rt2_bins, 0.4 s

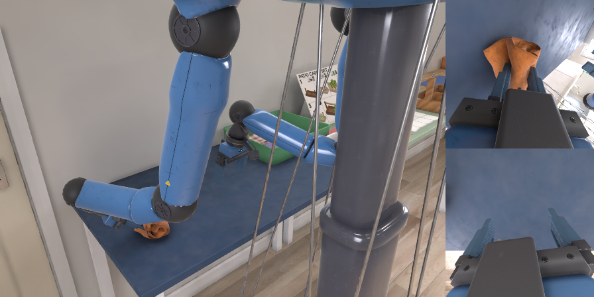R 375 -61 943, 24 5 -97, 14 -99 -2, 94. L 428 221 868, -12 -73 -68, -15 -66 74, 32. Base. Camera -395 552 1477, 72 -56 -41, -62 -78 -4

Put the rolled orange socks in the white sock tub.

0 126 209 127 122 145 69 0 131 142 144 145 125 131 169 128 128 128
